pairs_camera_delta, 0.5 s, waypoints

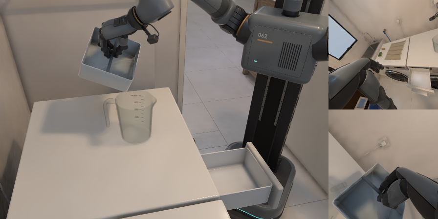R -162 -174 919, -22 52 83, -97 -10 -20, 4, tips 17 33 123, 24 54 124, 6 52 124, -13 49 120. L 420 -223 698, -1 82 57, 53 -48 70, 96, tips 17 13 122, 29 -106 123, 6 -107 125, -18 -107 121. Camera 760, 1 -82 -57

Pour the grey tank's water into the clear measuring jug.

R: position x=+8 y=-3 z=-11 rotation rx=+6.5 ry=-3.6 rz=+4.8 grip=-4 thumb thumb_x=+3 thumb_y=+37 thumb_z=-18 index index_x=-2 index_y=-21 index_z=-11 middle middle_x=+0 middle_y=-7 middle_z=-3 ring ring_x=+0 ring_y=-6 ring_z=-3 | L: position x=+1 y=+0 z=+0 rotation rx=+0.0 ry=+0.0 rz=+0.1
